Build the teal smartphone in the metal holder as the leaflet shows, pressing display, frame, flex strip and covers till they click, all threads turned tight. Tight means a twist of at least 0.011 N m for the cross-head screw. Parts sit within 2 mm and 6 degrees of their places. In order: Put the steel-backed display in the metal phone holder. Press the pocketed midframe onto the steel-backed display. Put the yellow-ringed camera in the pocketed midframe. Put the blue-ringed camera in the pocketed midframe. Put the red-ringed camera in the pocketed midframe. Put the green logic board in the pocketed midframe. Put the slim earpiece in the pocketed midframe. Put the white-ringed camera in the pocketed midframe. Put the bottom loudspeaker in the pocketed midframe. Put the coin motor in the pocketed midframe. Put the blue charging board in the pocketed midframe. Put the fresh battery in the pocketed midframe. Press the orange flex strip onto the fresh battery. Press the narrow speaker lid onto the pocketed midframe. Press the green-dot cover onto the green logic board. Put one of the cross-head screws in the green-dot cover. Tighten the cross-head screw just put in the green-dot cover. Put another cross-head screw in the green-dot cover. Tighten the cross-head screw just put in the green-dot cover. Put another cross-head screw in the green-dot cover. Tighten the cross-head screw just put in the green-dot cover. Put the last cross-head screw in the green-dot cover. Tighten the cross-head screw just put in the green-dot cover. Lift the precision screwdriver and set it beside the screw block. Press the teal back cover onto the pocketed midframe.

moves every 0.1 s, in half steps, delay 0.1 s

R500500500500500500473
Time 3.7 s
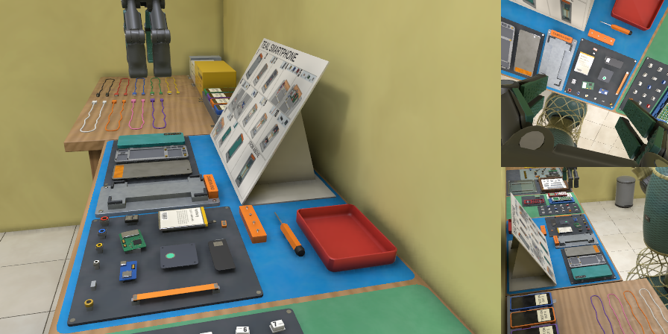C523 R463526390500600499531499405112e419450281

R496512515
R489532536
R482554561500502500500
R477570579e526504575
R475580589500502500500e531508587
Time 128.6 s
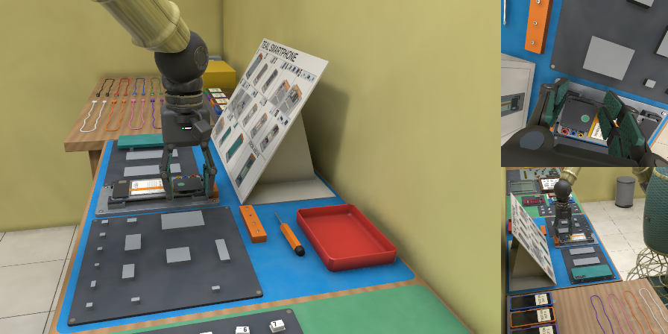C523 R472582414500600498403499475059e420450337

R500496500
R500490500
R497486510500500500470
R493488527
R490492537500502500500
R490496537e499506520
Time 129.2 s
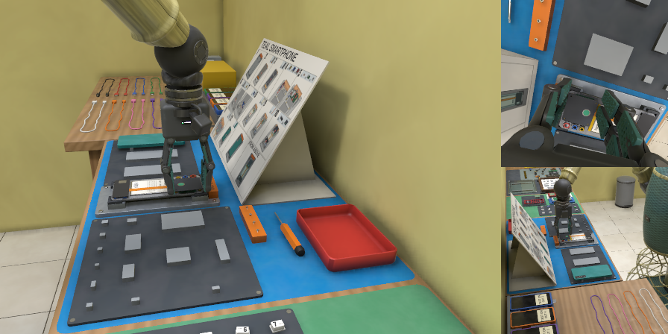C523 R471580416500600498403499475043e419449338

R493498525
hold
R498504501
R498508499
R500514500
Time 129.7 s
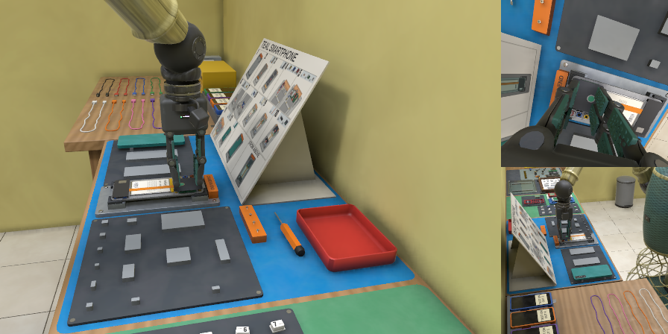C523 R470580422500600498403499476029e418450342

R500516500
R500514500
R500520500
R500522500
hold
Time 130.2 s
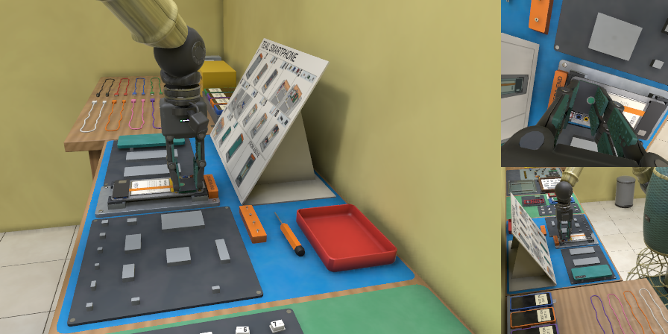C523 R469582422500600499403500476029e419451342

R499514502
R499504502
R499494502
R499484502
R500482500
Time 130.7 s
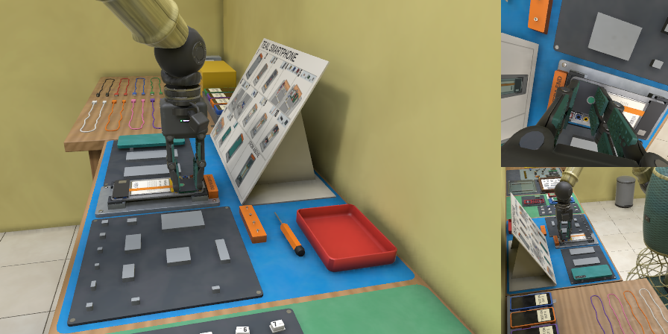C523 R469581422500600498403499476029e418451342

hold
hold
hold
R513480489500492500484e508498475
R532464473498478499500e518500453
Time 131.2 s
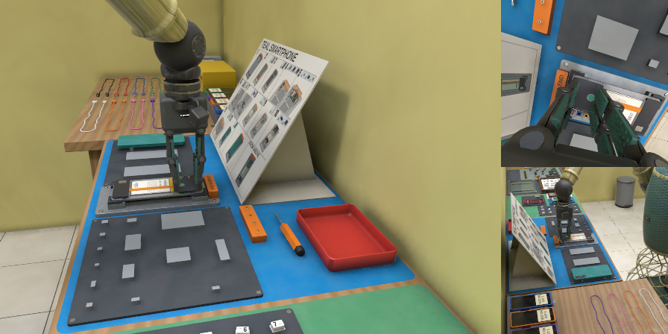C523 R470579422500600498403499476029e417450342

R556472451499450498500e538514431
R577492435497424497500e559530416
R582502430495408497500e567542410
R577502433495402495500e561544408
R574500437496402493500e553548408
